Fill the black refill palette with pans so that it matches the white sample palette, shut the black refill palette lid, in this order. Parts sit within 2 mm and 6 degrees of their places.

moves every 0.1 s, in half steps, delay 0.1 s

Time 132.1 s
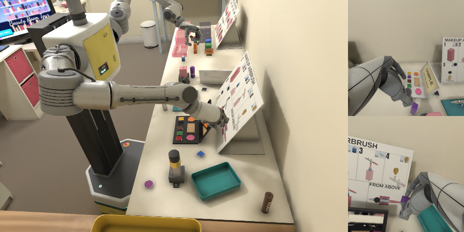C539 R518653424516593534593497462009t517533622i518569624m507548571r489545563e417573375 L513644587506582443401500489016t516472622i518427623m507453580r489456571e424564661

R427498589502490503500t499504499
R427502589502490503500t499504499
R430500591501490502500t499504499
R436502593500490500500t499503499e528498512
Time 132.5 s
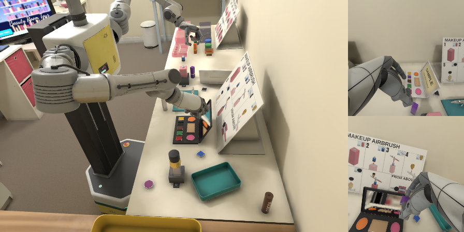C539 R503653442513593535595498469009t517533622i518569624m507548571r489545563e415572375 L513644587506582443401500489016t516472622i518427623m507453580r489456571e424565661

R441518590499488503500t499503499e543512519
R447538584499488503500t499503499m500500501e550532519
R459566565501490502500t499503499i501497499r500500501e552556518
R470590548502490499500t499503499m500500502e548572516
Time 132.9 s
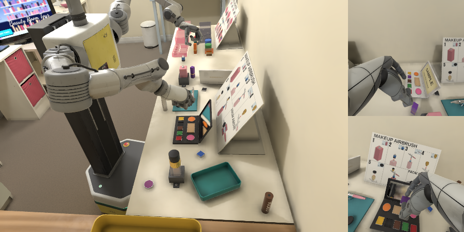C539 R490657461510593536597499477009t517533623i518568624m507548571r489545563e423575378 L513644587506582443401500489016t516472622i518427623m507453580r489456571e424565661

R479602528502490499500t499503499r500499501e533584509
R487600514500492500500t498503499r500499501e523586508
R491584505500494500500t499503499e512568505
R496562500500496500500t499503499
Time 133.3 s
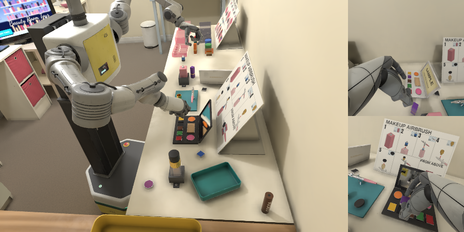C539 R486677469507593537599499483009t517533623i519568624m507548573r489545565e431592381 L513644587506582443401500489016t516472622i518427623m507453580r489456571e424564661

R496540498t499503499
R496524498t499503499i500496499
R497510499t499503499
Rt499503499
